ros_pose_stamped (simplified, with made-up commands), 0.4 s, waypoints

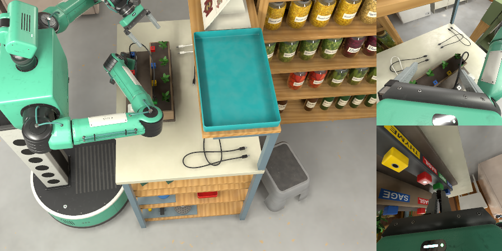R 402 257 79, 31 60 -74, -89 45 0, 11. L 503 193 316, 54 -50 -68, -72 -69 -6, 110. Base. Camera 512 -987 1649, 6 47 -88, 99 -15 -1
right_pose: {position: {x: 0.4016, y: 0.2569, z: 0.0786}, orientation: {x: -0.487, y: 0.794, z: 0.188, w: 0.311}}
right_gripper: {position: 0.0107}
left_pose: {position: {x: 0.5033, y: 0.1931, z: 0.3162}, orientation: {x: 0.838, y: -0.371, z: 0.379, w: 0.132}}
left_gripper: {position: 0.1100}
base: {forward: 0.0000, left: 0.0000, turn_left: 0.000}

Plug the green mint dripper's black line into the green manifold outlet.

right_pose: {position: {x: 0.4014, y: 0.2564, z: 0.0618}, orientation: {x: -0.484, y: 0.790, z: 0.195, w: 0.322}}
right_gripper: {position: 0.0003}
left_pose: {position: {x: 0.5042, y: 0.1939, z: 0.3157}, orientation: {x: 0.838, y: -0.370, z: 0.379, w: 0.132}}
base: {forward: -0.0002, left: -0.0001, turn_left: 0.000}
